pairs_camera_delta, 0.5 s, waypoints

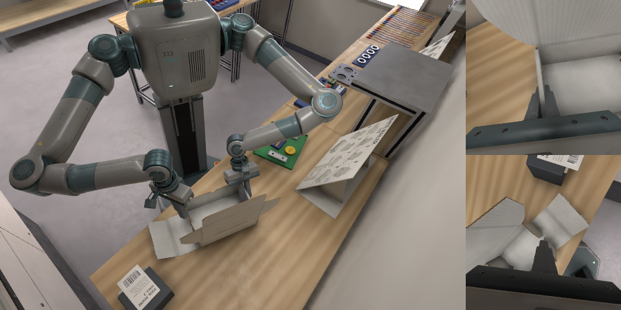R -169 202 876, 12 67 73, -87 -27 40, 0. L 58 197 1032, 17 89 41, -91 31 -28, 9. Base. Camera 954, 4 -61 -79

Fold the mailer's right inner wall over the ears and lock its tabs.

R: position x=-135 y=+72 z=+11 rotation rx=-0.2 ry=+24.3 rz=+25.9 | L: position x=-2 y=+7 z=+8 rotation rx=+0.1 ry=+0.0 rz=+0.2 grip=-5 | base forward=+0 left=+0 turn_left=+0.0
